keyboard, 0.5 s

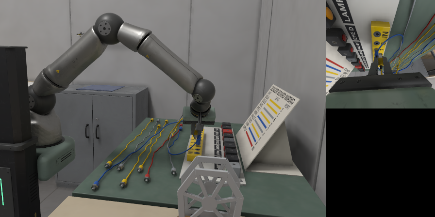R 133 303 1039, 1 78 63, -100 0 1, 14. Base. Camera 413, 1 21 98, 100 -3 0

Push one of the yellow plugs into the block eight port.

> d8 f24 s2 i1 x14
